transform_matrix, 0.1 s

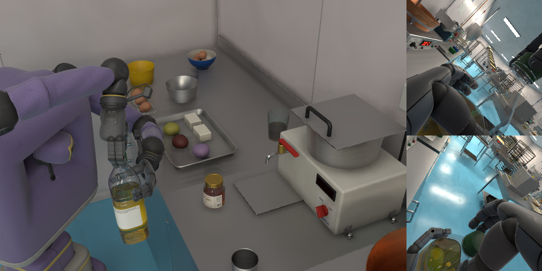R 465 -38 345, 0 1 -100, 32 -95 -1, 51, tips 11 3 104, 26 70 107, 7 70 107. L 466 -41 246, -32 -95 0, -95 32 0, 77, tips 14 12 103, 26 -81 108, 7 -81 108. Camera 1016 -771 978, -35 76 -55, 92 39 -4
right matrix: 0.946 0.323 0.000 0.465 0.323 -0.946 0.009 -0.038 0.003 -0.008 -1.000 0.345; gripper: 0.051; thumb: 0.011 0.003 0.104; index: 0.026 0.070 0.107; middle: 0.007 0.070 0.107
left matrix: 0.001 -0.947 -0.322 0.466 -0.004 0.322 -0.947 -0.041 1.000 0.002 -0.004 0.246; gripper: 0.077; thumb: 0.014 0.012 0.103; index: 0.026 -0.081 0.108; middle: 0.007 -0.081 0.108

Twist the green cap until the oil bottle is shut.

right matrix: 0.934 0.356 -0.002 0.464 0.356 -0.934 0.008 -0.038 0.001 -0.008 -1.000 0.346; gripper: 0.066; thumb: 0.016 0.000 0.105; index: 0.026 0.080 0.106; middle: 0.007 0.080 0.106
left matrix: -0.002 -0.947 -0.320 0.466 -0.004 0.320 -0.947 -0.041 1.000 -0.001 -0.004 0.249; gripper: 0.062; thumb: 0.015 -0.003 0.105; index: 0.025 -0.061 0.106; middle: 0.006 -0.072 0.108
